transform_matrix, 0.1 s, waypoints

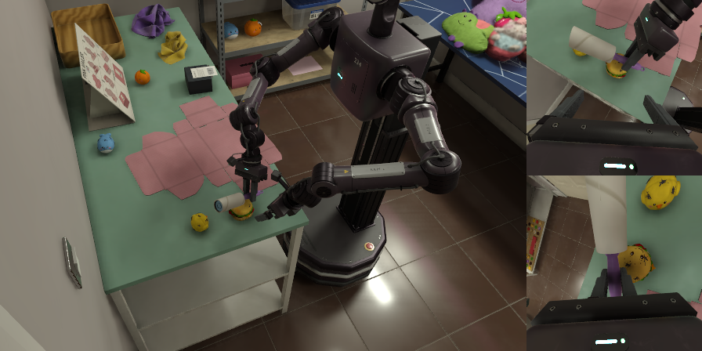R 542 120 869, 22 44 -87, 43 -84 -32, 21. L 520 239 945, 24 -52 -82, -91 -42 0, 110. Base. Camera 917 955 2015, -30 -59 -75, -91 41 4
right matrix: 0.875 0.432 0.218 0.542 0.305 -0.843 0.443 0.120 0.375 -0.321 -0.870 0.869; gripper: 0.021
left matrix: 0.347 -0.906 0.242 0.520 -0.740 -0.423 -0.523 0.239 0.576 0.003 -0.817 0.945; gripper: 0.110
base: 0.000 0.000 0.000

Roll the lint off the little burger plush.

right matrix: 0.629 0.695 0.349 0.559 0.659 -0.714 0.235 0.068 0.413 0.082 -0.907 0.864; gripper: 0.000
left matrix: 0.356 -0.903 0.240 0.520 -0.739 -0.429 -0.520 0.239 0.573 0.007 -0.820 0.945
